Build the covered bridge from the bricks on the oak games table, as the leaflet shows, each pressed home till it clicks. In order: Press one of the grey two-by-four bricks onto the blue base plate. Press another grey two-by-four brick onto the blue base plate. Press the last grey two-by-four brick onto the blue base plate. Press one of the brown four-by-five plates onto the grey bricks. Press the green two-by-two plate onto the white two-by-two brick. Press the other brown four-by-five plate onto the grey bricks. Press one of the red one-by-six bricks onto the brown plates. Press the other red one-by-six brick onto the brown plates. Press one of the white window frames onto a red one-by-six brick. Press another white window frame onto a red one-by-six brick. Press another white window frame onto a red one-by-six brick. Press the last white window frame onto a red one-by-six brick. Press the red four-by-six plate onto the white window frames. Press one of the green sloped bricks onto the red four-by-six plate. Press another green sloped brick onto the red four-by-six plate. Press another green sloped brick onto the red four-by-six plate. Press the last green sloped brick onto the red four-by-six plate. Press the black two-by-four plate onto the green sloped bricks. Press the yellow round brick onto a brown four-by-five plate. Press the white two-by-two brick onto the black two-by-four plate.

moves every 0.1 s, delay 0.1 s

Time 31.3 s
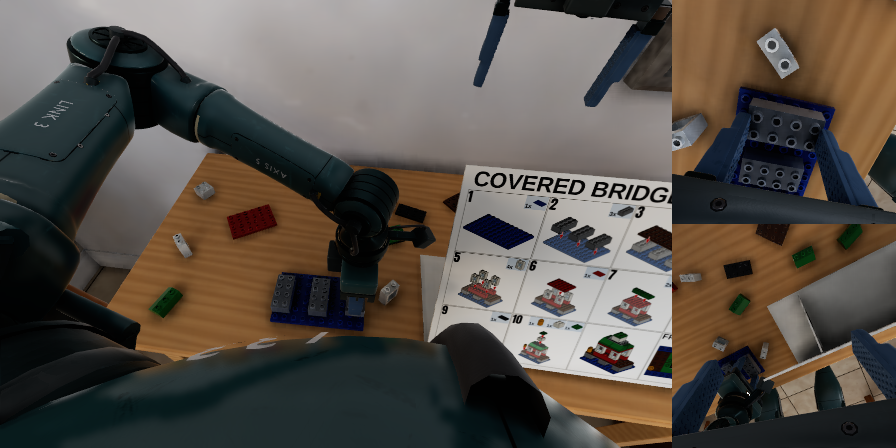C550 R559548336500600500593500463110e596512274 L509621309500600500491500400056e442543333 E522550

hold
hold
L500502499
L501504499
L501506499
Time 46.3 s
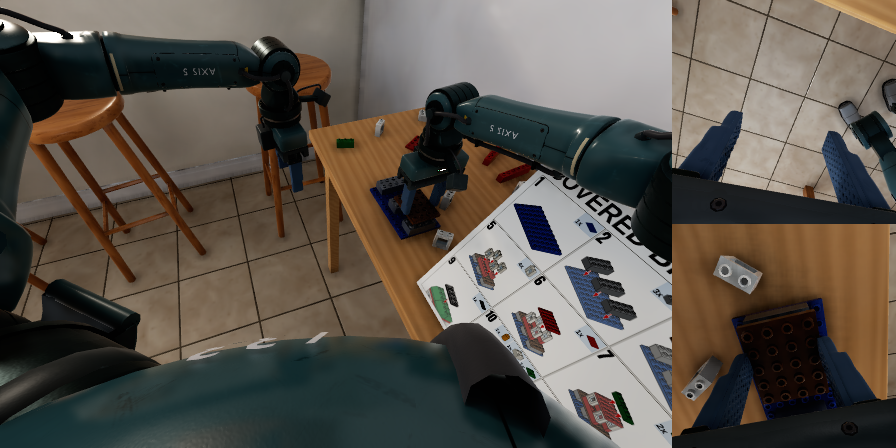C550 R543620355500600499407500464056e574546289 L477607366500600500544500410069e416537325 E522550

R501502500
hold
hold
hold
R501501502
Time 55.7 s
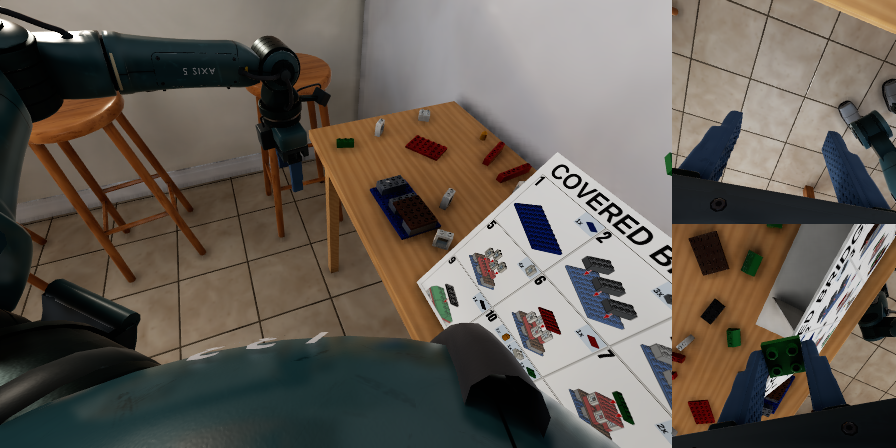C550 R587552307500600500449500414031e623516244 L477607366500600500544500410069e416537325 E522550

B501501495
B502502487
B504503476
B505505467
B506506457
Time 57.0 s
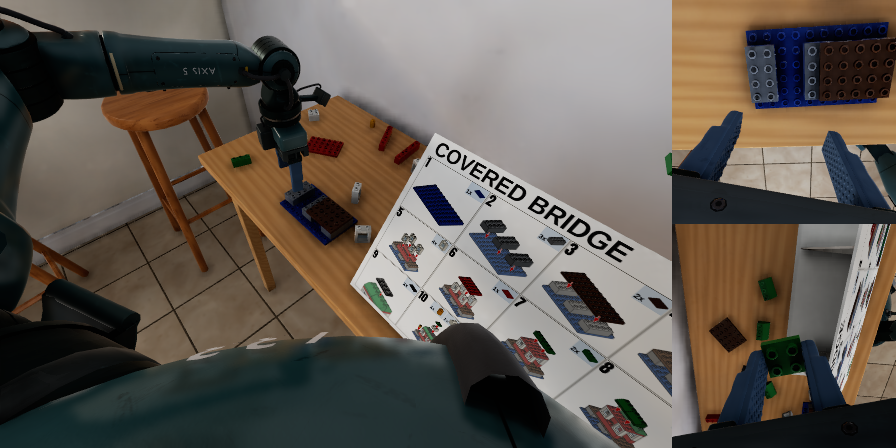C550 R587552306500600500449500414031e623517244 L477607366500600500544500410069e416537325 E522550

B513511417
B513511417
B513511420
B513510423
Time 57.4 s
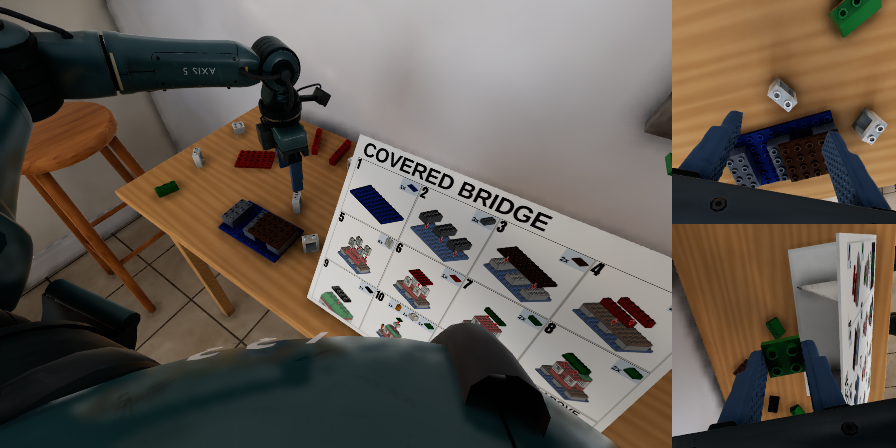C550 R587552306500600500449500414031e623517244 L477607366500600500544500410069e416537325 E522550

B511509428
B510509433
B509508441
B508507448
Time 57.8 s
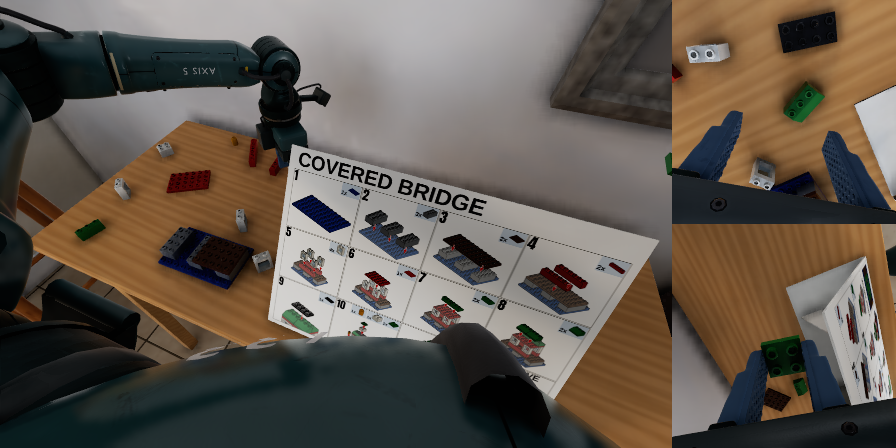C550 R587553306500600500449500414031e623516244 L477607366500600500544500410069e415537325 E522550

B507506456
B506505464
B504504475
B502502485
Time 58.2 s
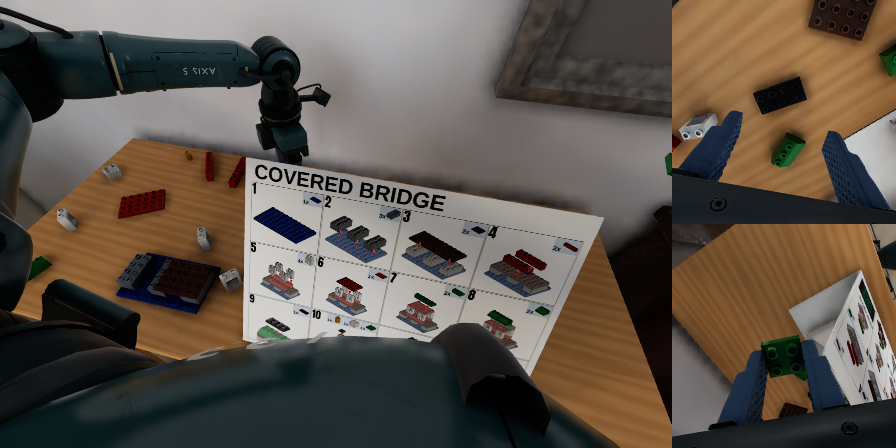C550 R587552306500600500449500414031e623517244 L477607366500600500544500410069e416537325 E522550

hold
hold
hold
hold
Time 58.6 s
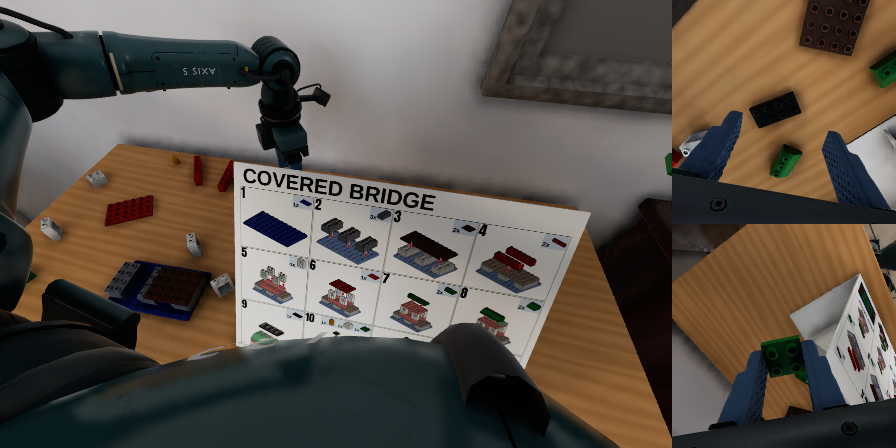C550 R587552306500600500449500414031e623517244 L477607366500600500544500410069e416537325 E522550

hold
hold
Le503491501
Le505481501
Le508475501
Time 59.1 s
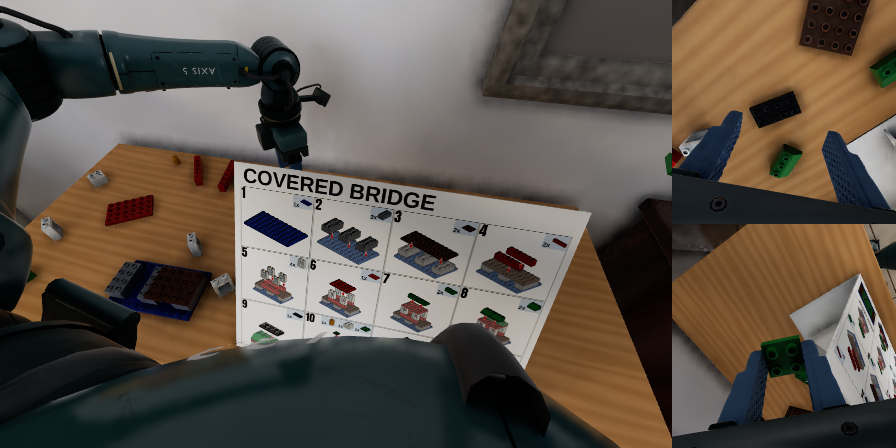C550 R587552306500600500449500414031e623516244 L477607366500600500544500410069e416536325 E522550

Le510475501
Le510476500
Le512476500
Le512477499
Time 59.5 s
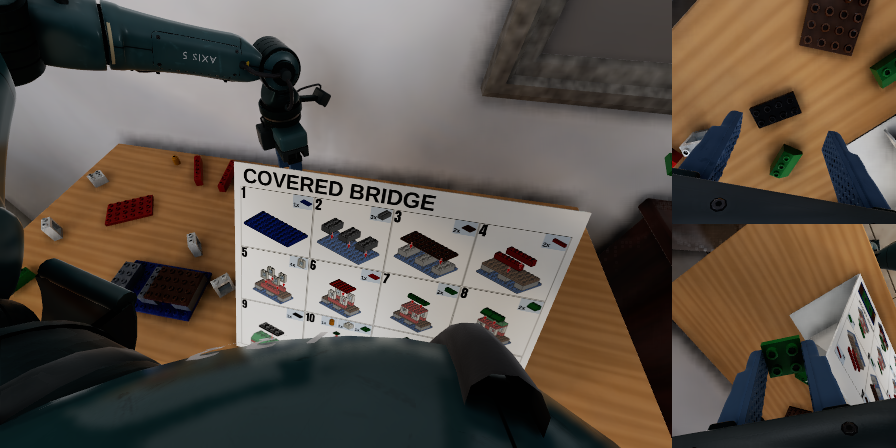C550 R587553306500600500449500414031e623517244 L477607366500600500544500410069e419526326 E522550

Le514478499
Le516477498
Le517478498
Le512485498
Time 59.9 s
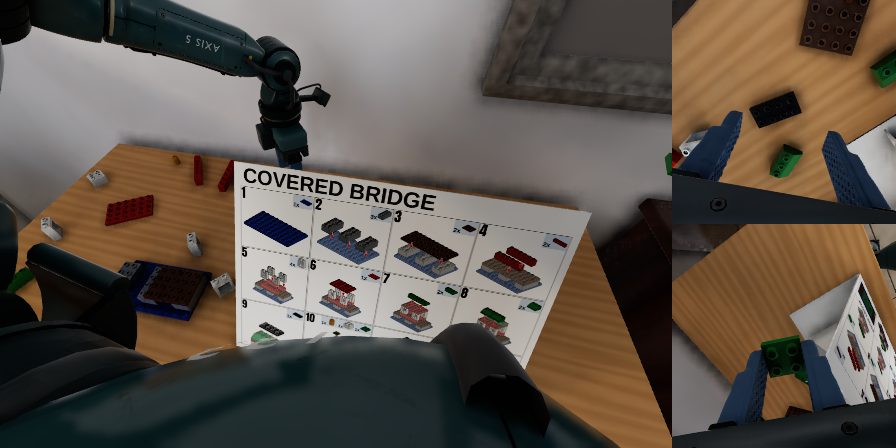C550 R587552306500600500449500414031e623516244 L477607366500600500544500410069e425516325 E522550

L500500500
hold
hold
L513506502500499500500e507509506
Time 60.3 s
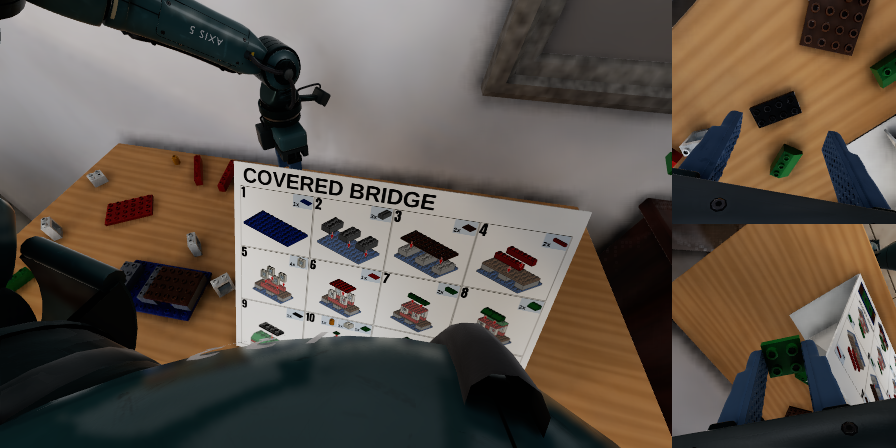C550 R587552306500600500449500414031e623516244 L477606366500600500544500410069e428512325 E522550

L528512504e516520512
L541518505500498500500e524530515
L546522506500497500500e530536515
L544524506e530537512
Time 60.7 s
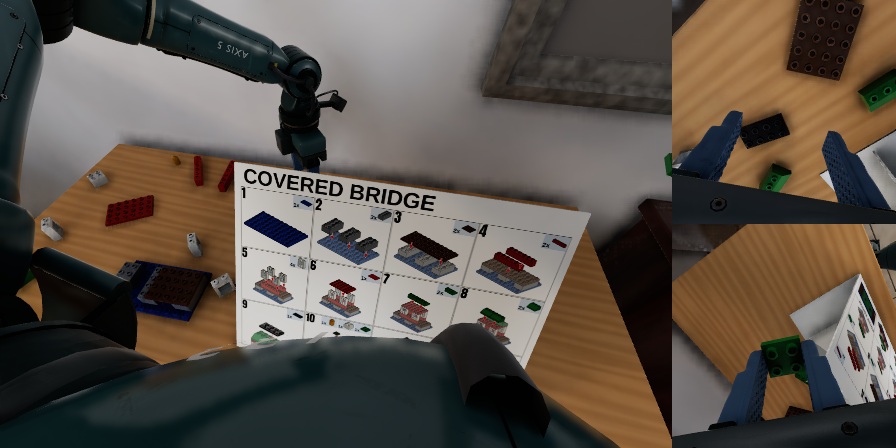C550 R587553306500600500449500414031e623517244 L487611367500600500546500411069e434520329 E522550

L537525505500498500500e526535508
L523522503
L509517501
L502509501501500499500
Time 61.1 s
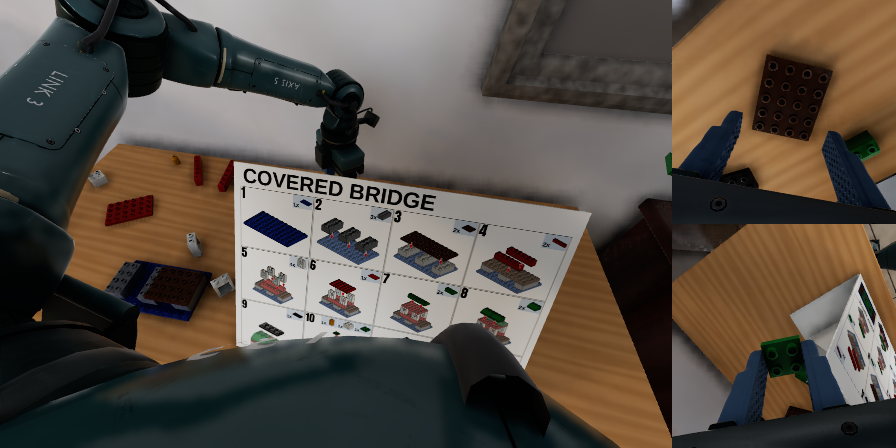C550 R587552306500600500449500414031e623516244 L502621369499600499548499412069e445533333 E522550

hold
L499500500
hold
L500501500
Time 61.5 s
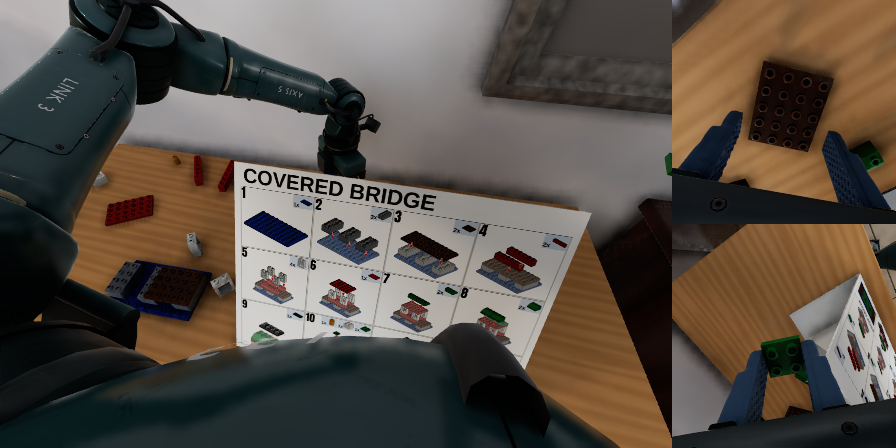C550 R587552306500600500449500414031e623517244 L503623369500600500548500413069e446535333 E522550

L501507500
L501514499500501500500
L500515498
L500512499500501500460
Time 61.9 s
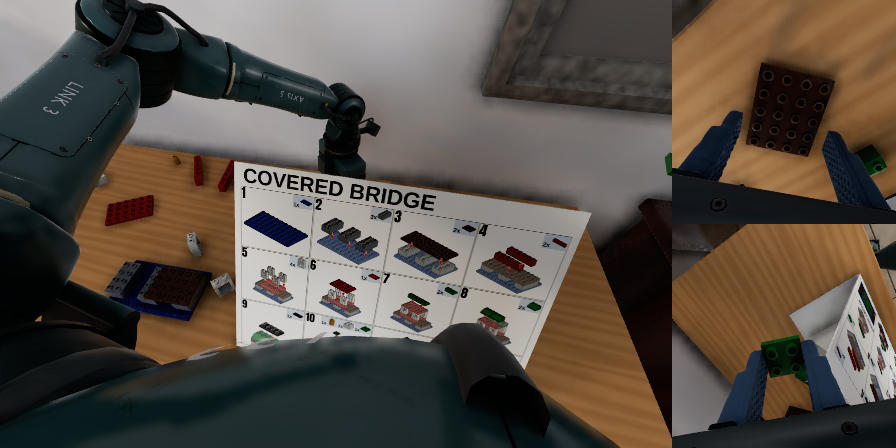C550 R587552306500600500449500414031e623517244 L503626369500600500548500412069e447537333 E522550

L500506500501500500460
L500502500501500500460
L500500500500500500460
L499498500500500500490
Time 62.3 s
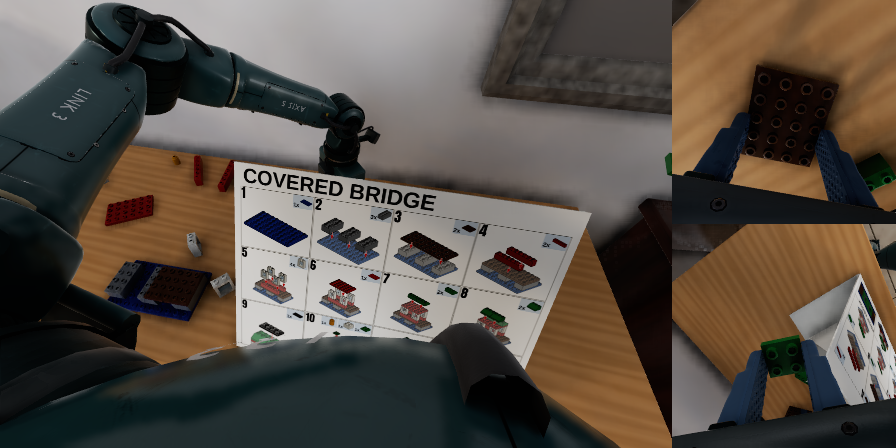C550 R587552306500600500449500414031e623517244 L503629369500600501547501412057e447538333 E522550

L497486498500502500490
L491472495500504500490
L473469486500507500500
L455475476499510500500e443483489
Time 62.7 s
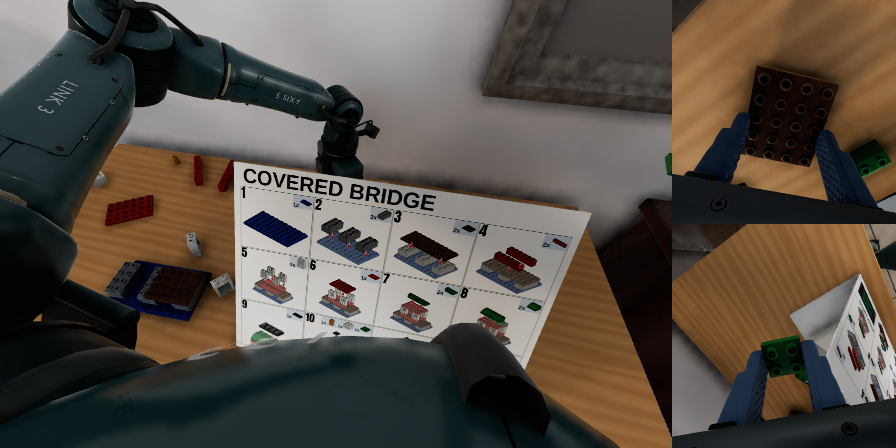C550 R587553306500600500449500414031e623516244 L501624368500600501545501411056e444534333 E522550

L443485470499511500500e432494483
L441494469499511500500e432502477
L439497468499511500500e434507471
L438498467499511500500e434513463
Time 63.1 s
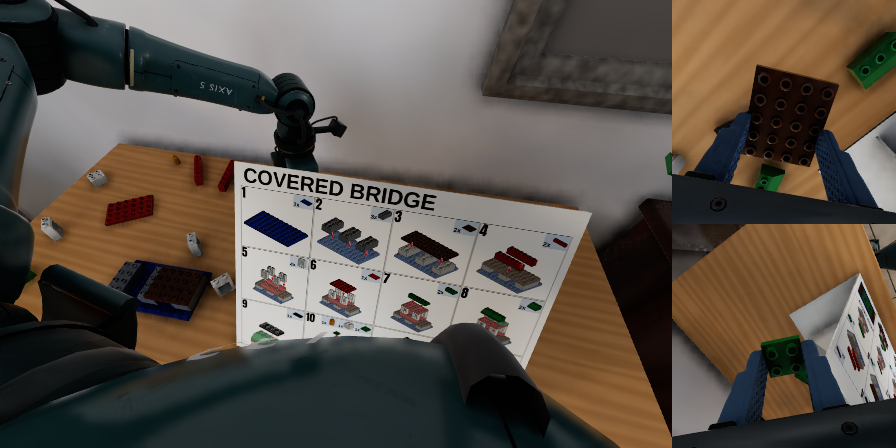C550 R587552306500600500449500414031e623516244 L480616357501600501531501405056e419530326 E522550

L438498467500511500500e436516455
L438499468500511501500
L439498468499511501500
L440498468499511501500
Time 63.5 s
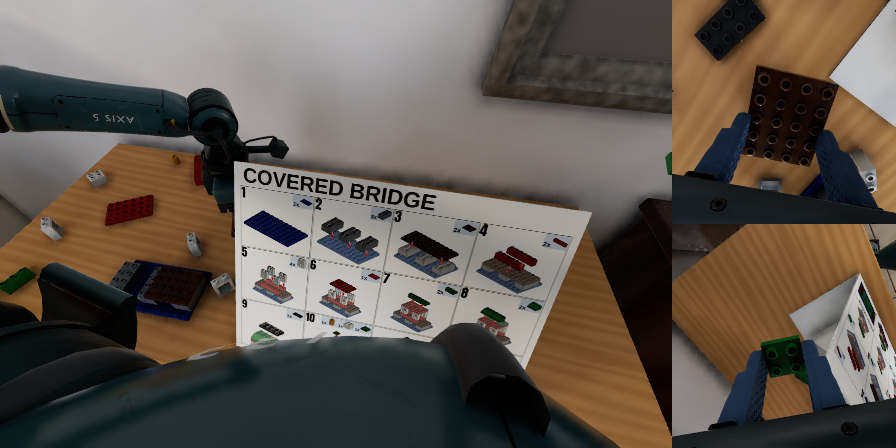C550 R587552306500600500449500414031e623516244 L454615343501600501516501401056e392536308 E522550

L439498468499511500500
L439499468500511500500
L439500468500511501500
L441501469500511501500e488519426
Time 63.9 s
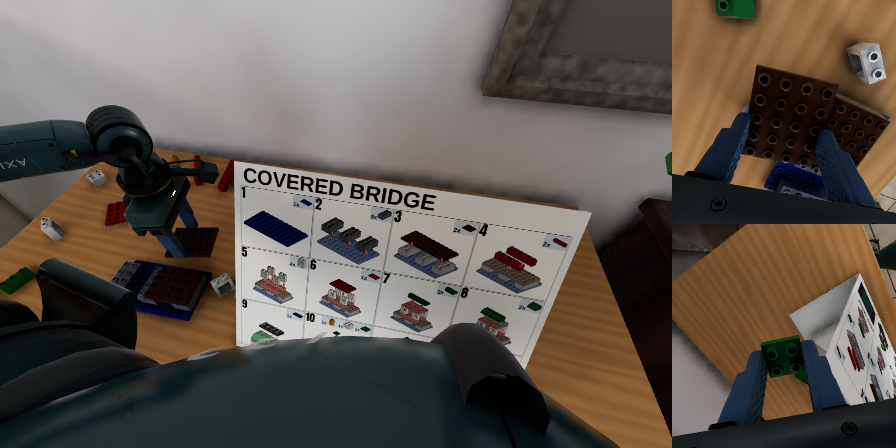C550 R587552306500600500449500414031e623516244 L429615330501600501500501400056e375545278 E522550

L451506475499509501500e495514442
L464512481499507500500e500508461
L480514490499504501500e500502482
L492511497
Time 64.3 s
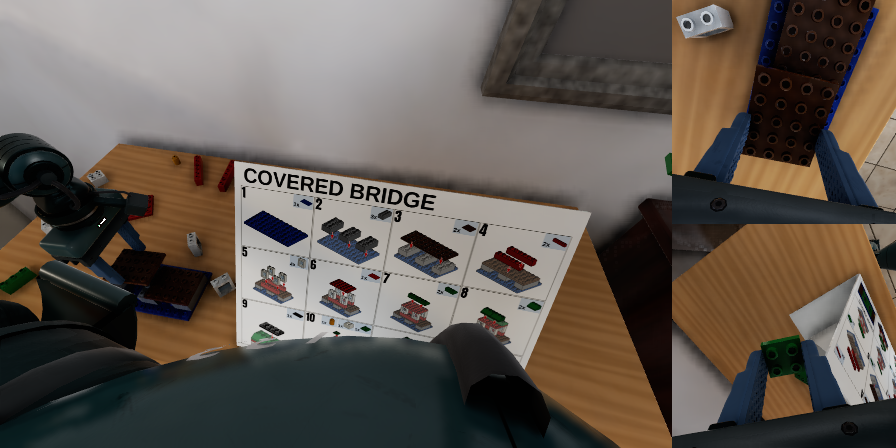C550 R587552306500600500449500414031e623517244 L409617319501600500486500401056e372551254 E522550

L499506500
hold
L500500500
hold
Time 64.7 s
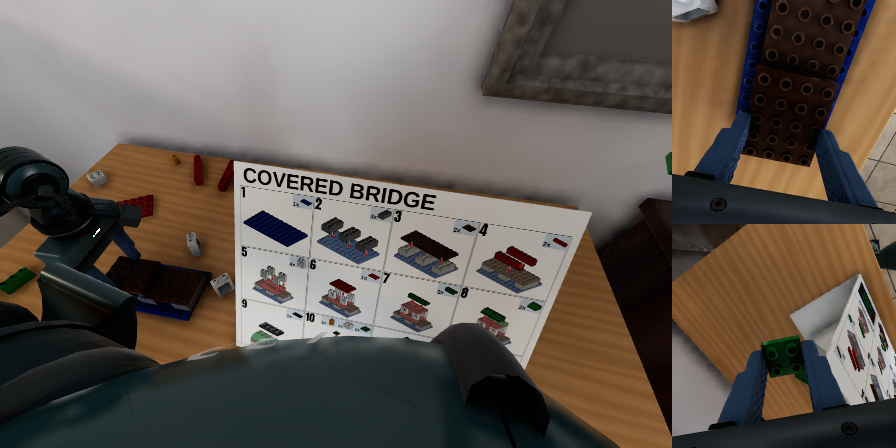C550 R587552306500600500449500414031e623516244 L407620318500600500485500401056e372551253 E522550

hold
L500503500501501500500
L500505500501502500500
L500506500
L500507500500501500500
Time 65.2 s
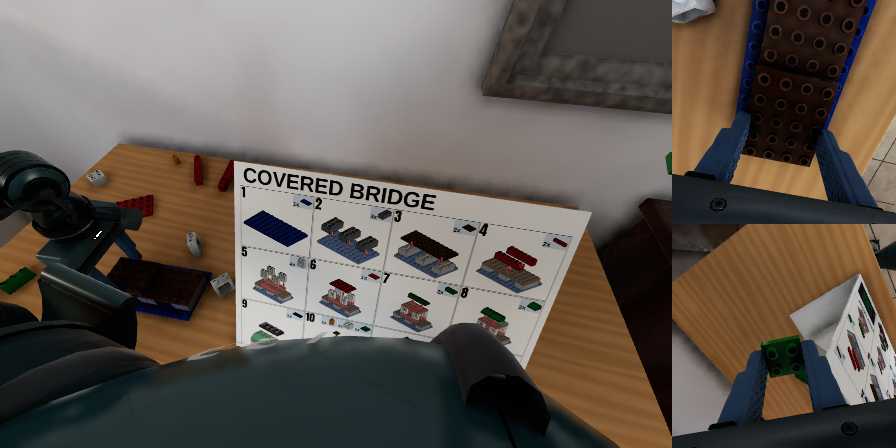C550 R587552306500600500449500414031e623516244 L407621318500600501483501401056e372551252 E522550

L500514500
L500520500
L500522499
L500517499
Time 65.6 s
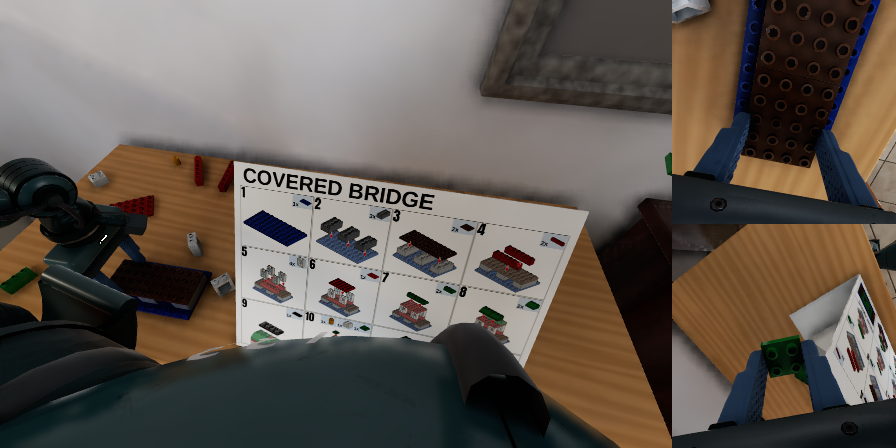C550 R587553307500600500449500414031e623517245 L406624319499600501483501401057e372550255 E522550

L500509499e501505498
L500501499e501505496
L500500500
L500499500
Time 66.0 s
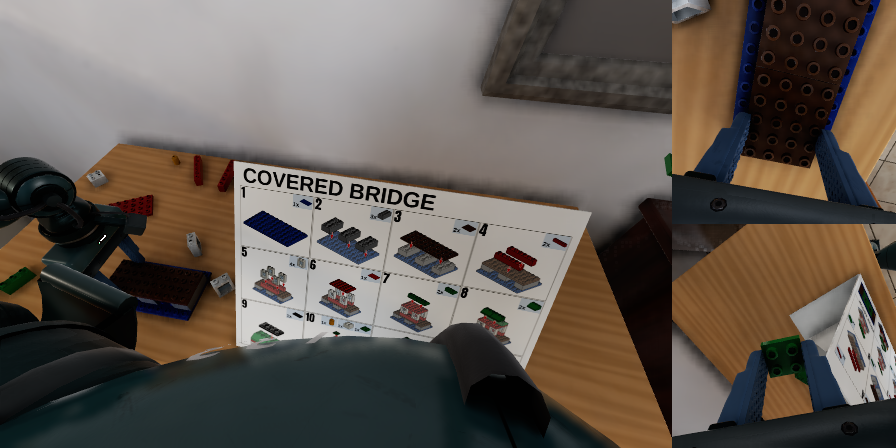C550 R587552306500600500449500414031e623516244 L407623318500600501483501401057e372551253 E522550

hold
hold
L500500500500500500510
L500500500500500500507
hold
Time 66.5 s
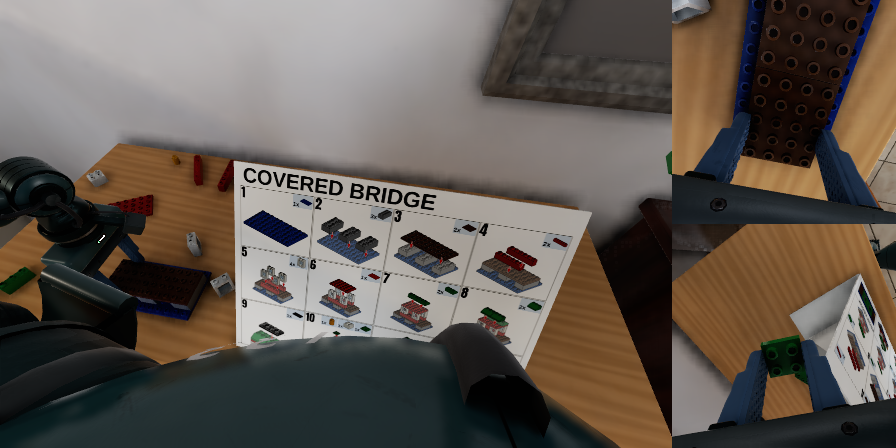C550 R587552306500600500449500414031e623516244 L407623318500600501483501401060e372551253 E522550

hold
L500498500
L500490500
L501481503500500500540
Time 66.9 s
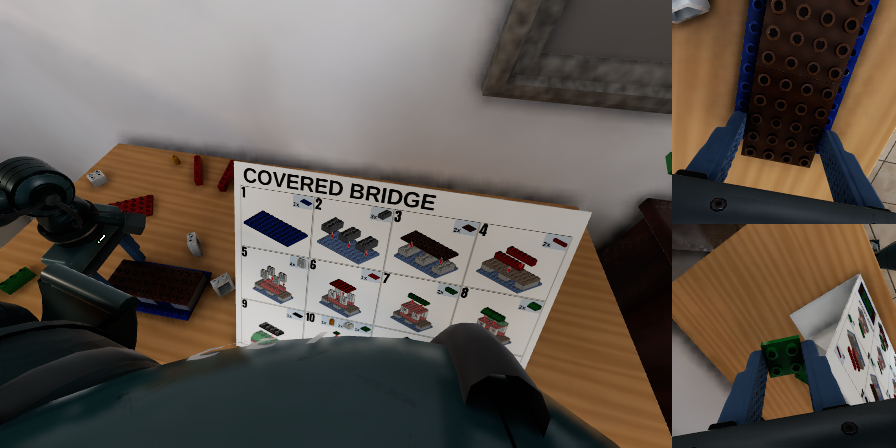C550 R587552306500600500449500414031e623516244 L407623318500600501483501401064e372551253 E522550

L507479517500499500540
L513482534500499500540e501496539
L517489550499498500535e504491557
L520495559e510483568
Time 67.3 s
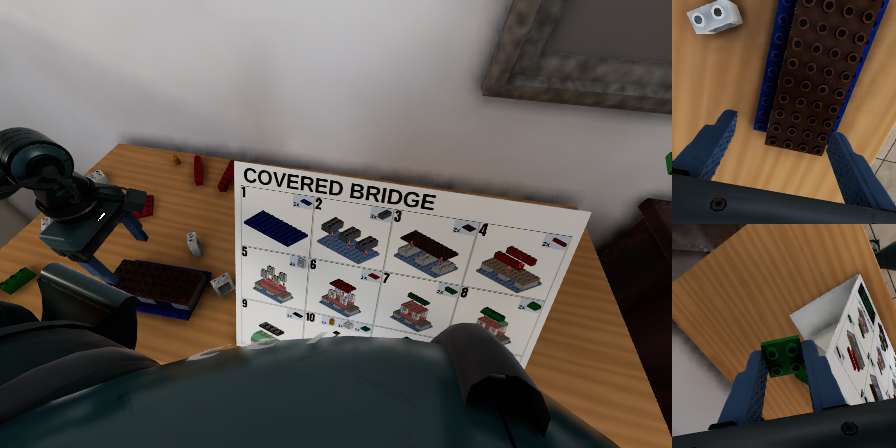C550 R587552307500600500449500414031e623516244 L409615325500600501484501401082e372550260 E522550

L522499562500498500500
L522500561500498500500
L522500561500498500500
L522501563501498500500e537482559
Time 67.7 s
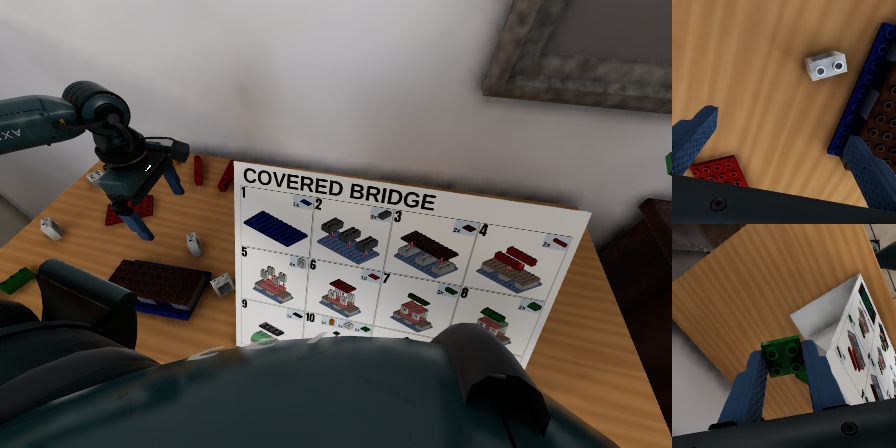C550 R587552306500600500449500414031e623516244 L418614350500600500487500401108e379542288 E522550

L522501562501498500500e542485555
L521501562501498500500
L520505558501498500500
L518509553501498500500
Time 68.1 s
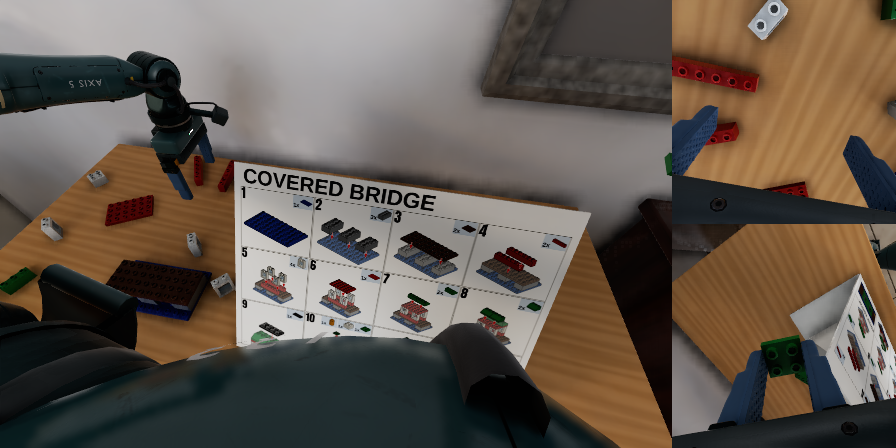C550 R587553306500600500449500414031e623516244 L427614376500600499490499401108e396536312 E522550

L512514535
L505516517
L499511504
L499504501
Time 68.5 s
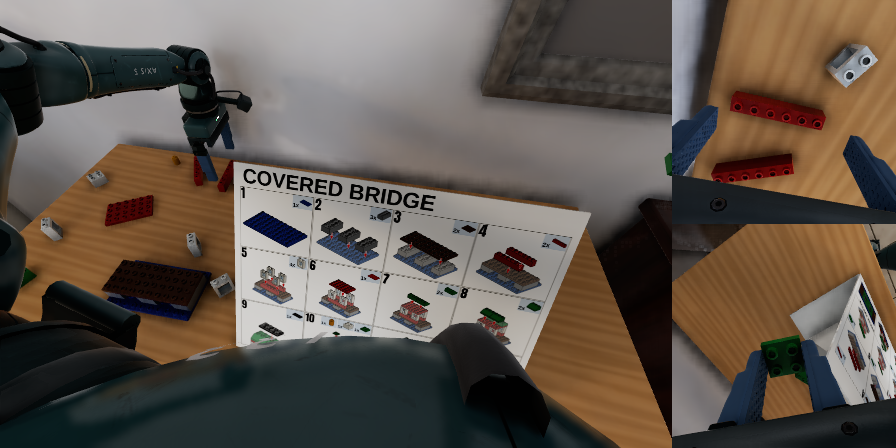C550 R587553306500600500449500414031e623517244 L433619391500600500492500400108e412540323 E522550

hold
hold
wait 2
L499501499
hold
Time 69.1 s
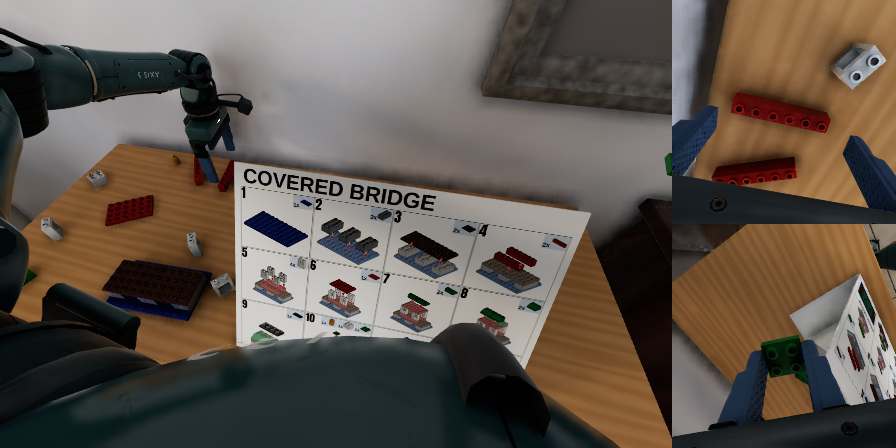C550 R587553306500600500449500414031e623517244 L433620392500600500491500400108e412541324 E522550

hold
hold
L500511502
L501522503500501500500
L501524503
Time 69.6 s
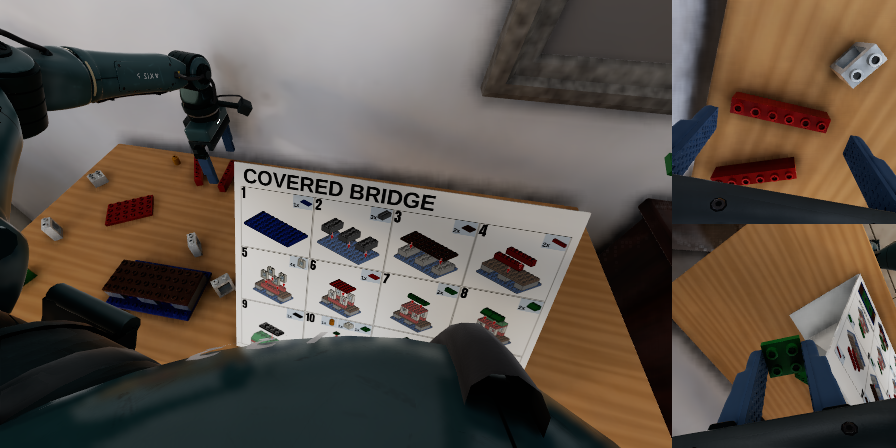C550 R587553307500600500449500414031e623517244 L432621392500600500492500400108e412541324 E522550

L501517501500501500460
L500509500501500500460
L500503500501500500460
L499501500500500500460
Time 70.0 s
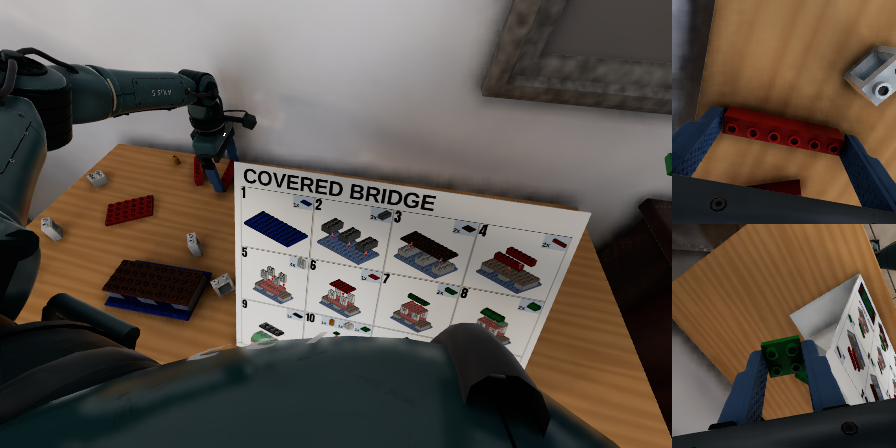C550 R587553306500600500449500414031e623517244 L433629392500600501490501400095e415545325 E522550

L499499500500499500490
L499488498500495500490
L498475492500489500490
Re500500500 L495469475500479500500e469474482
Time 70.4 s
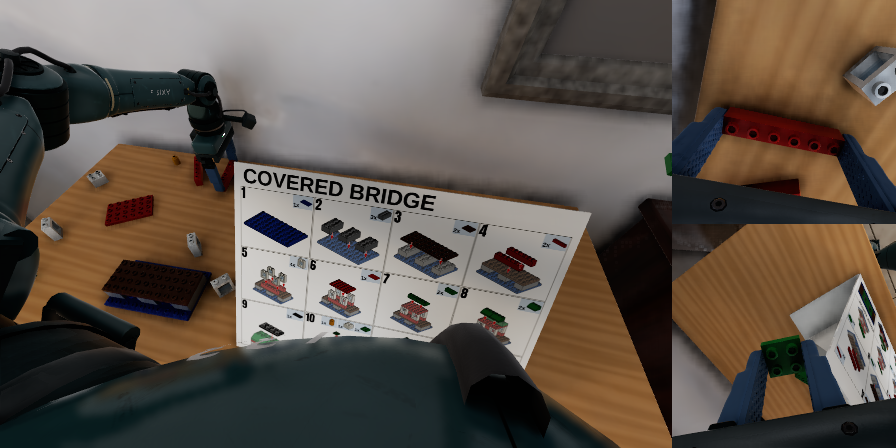C550 R587553306500600500449500414031e623517244 L433628392500600501493501400094e414544324 E522550

L492472457500470500500
L490481444500466500500
L489490439499465499500e450502454
L488495437499465499500
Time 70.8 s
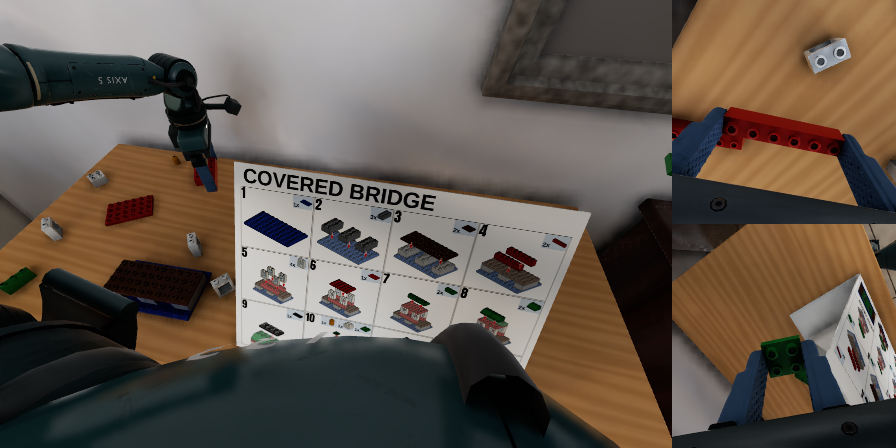C550 R587553307500600500449500414031e623517244 L430616377500600502531502405094e397536313 E522550

L487495437499465500500
L488495438499466500500
L488496437499465500500
L488497437499465500500
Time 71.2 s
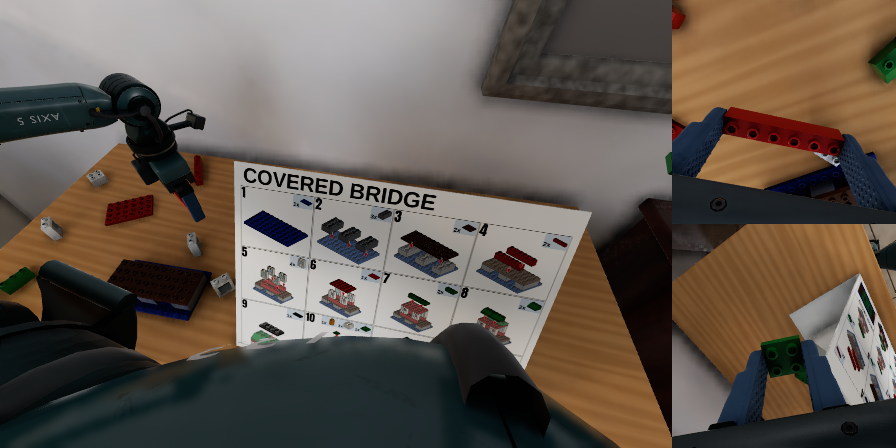C550 R587552306500600500449500414031e623516244 L425614351500600501573501431094e381541292 E522550

L488499440500466500500
L490505450499471500500e489514451
L493510464499478500500e495512465
L496512482499488500500
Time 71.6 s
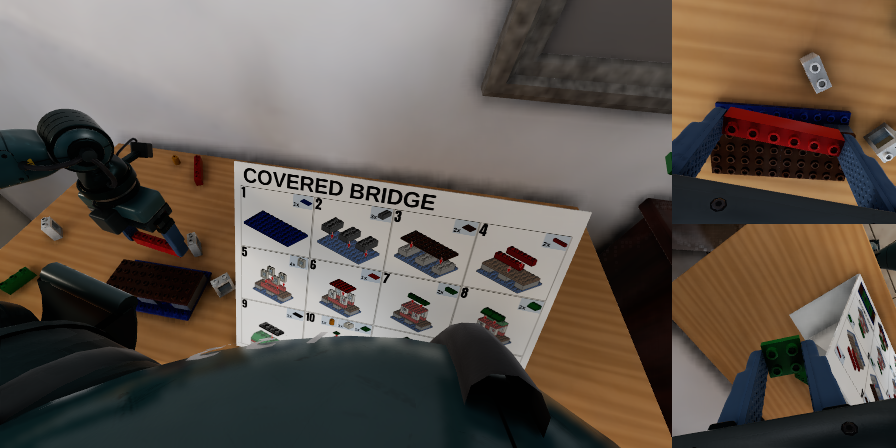C550 R587552307500600500449500414031e623516244 L420614327500600501596500472094e373547269 E522550

L498510494
L499506499
L500502500500500500500
hold
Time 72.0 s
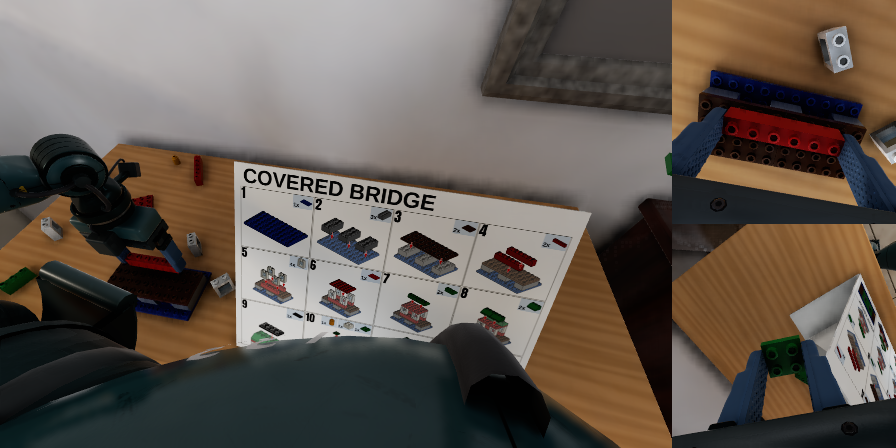C550 R587552306500600500449500414031e623516244 L419618322500600501598500483094e373549264 E522550

hold
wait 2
L501500501
hold
hold
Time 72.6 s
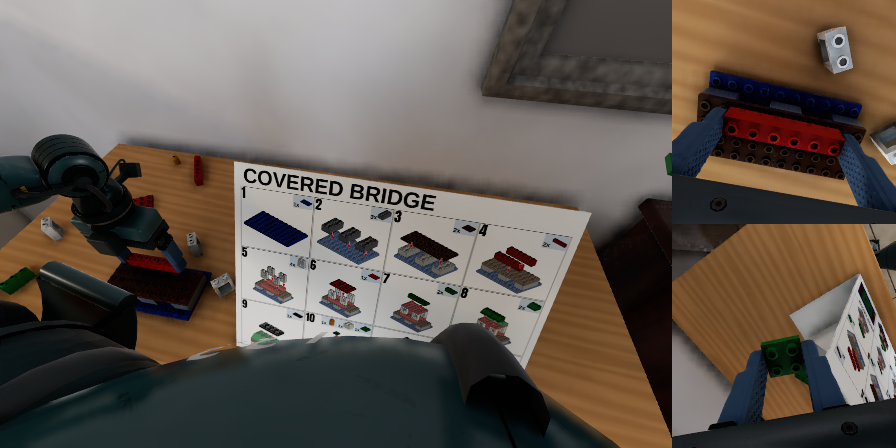C550 R587552306500600500449500414031e623516244 L420618322500600501599500483094e373549264 E522550

hold
L499502499
L499505499
L500506499
L500507500
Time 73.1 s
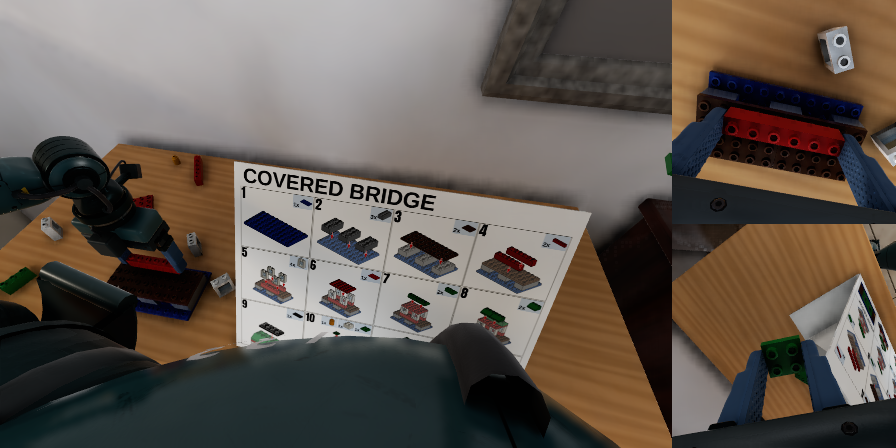C550 R587552306500600500449500414031e623516244 L419619322500600501599500483094e373548264 E522550

L500509500
L500512500
L500512500
hold
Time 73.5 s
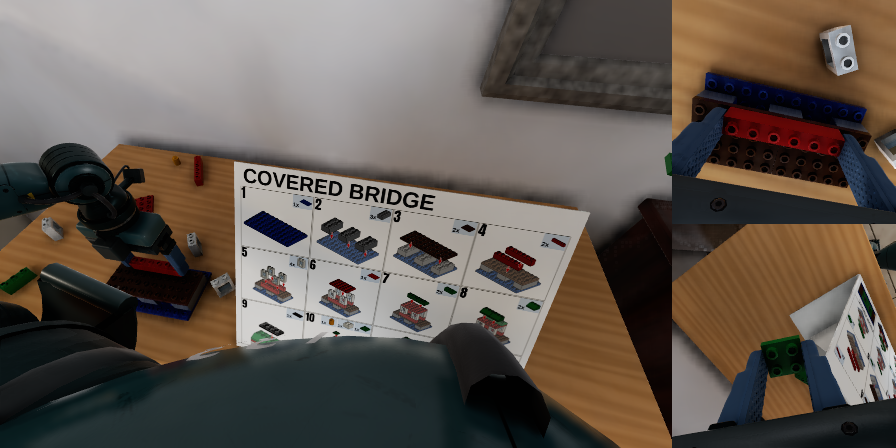C550 R587553307500600500449500414031e623517244 L419621322500600501599500483094e372548266 E522550

L499505500e500496502
L499501500e500496501
Le500497501
L500500500
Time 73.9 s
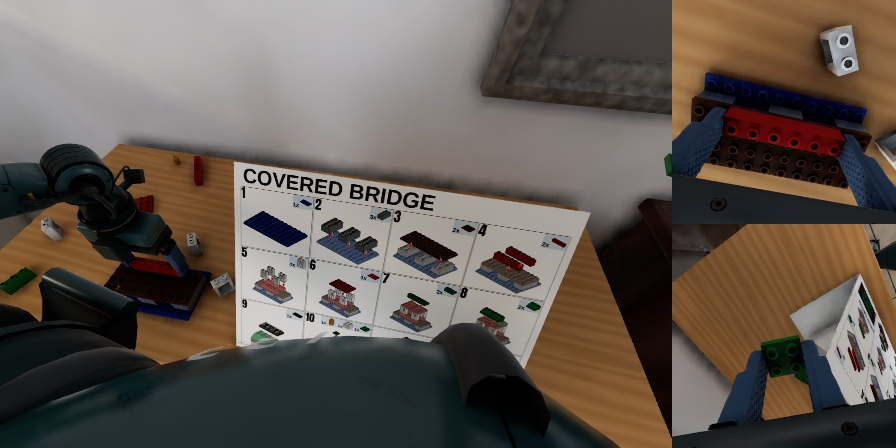C550 R587553306500600500449500414031e623517244 L419621322500600501599500483094e372547266 E522550

hold
hold
L500500500500500500510
L500500500500500500508
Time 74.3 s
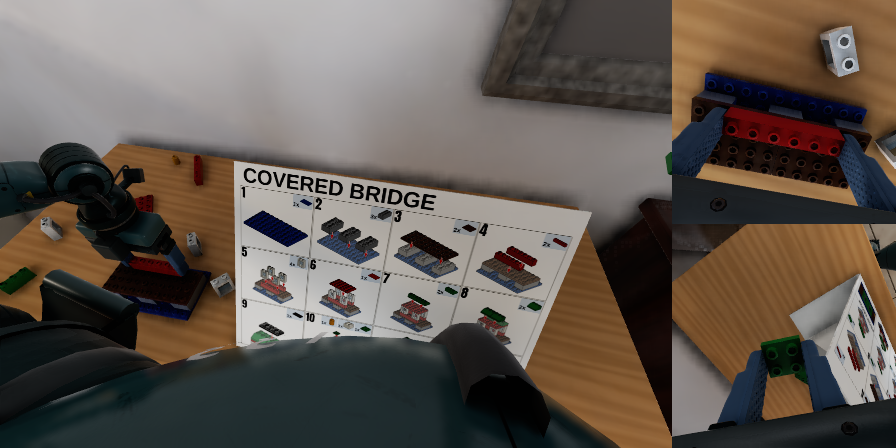C550 R587552306500600500449500414031e623516244 L419621322500600501599500483094e373546266 E522550

hold
hold
L500495500
L500486500
